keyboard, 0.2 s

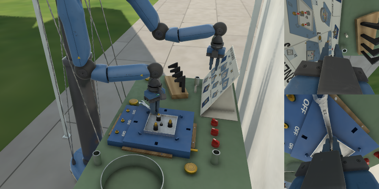R 52 690 974, 0 100 0, 83 0 55, 12. L 406 585 1252, 0 100 0, -91 0 41, 21. Base. Camera 768, -1 52 85, 100 1 0

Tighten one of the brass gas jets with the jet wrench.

R> f1 x12
